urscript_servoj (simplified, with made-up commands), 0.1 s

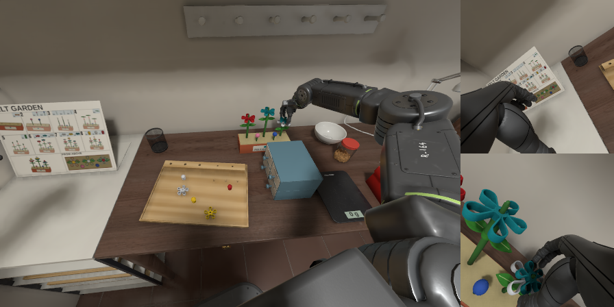R joints 101 57 -120 61 92 -39 23, 641 -493 162, 0 0 -100, 97 -25 0, 49, tips 12 8 105, 20 70 105, 5 70 105, -8 33 54, -18 33 49. L joints 155 78 -133 120 88 -74 40, 459 336 353, 0 0 -100, -100 0 0, 81, tips 13 10 103, 18 -89 104, 3 -90 105, -11 -90 102, -24 -88 86. Torso joints 676. Base. Head -21 46. Camera 129 -29 597, 65 -25 -72, -35 -93 0
right: servoj([1.7656, 0.9936, -2.1025, 1.0633, 1.6007, -0.6859, 0.3996])
right: rq_move(99)
right: set_thumb([0.012, 0.008, 0.105])
right: set_index([0.020, 0.070, 0.105])
right: set_middle([0.005, 0.070, 0.105])
right: set_ring([-0.008, 0.033, 0.054])
right: set_little([-0.018, 0.033, 0.049])
left: servoj([2.7080, 1.3572, -2.3159, 2.0860, 1.5287, -1.2924, 0.6979])
left: rq_move(0)
left: set_thumb([0.013, 0.010, 0.103])
left: set_index([0.018, -0.089, 0.104])
left: set_middle([0.003, -0.090, 0.105])
left: set_ring([-0.011, -0.090, 0.102])
left: set_little([-0.024, -0.088, 0.086])
set_torso([0.676])
set_base([0.000, 0.000, 0.0000])
set_head([-0.3629, 0.7997])

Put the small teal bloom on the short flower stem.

right: servoj([1.7633, 0.9906, -2.1028, 1.0621, 1.5999, -0.6842, 0.4026])
right: set_index([0.020, 0.069, 0.105])
right: set_ring([-0.008, 0.034, 0.055])
right: set_little([-0.018, 0.032, 0.050])
set_base([0.000, 0.000, 0.0005])
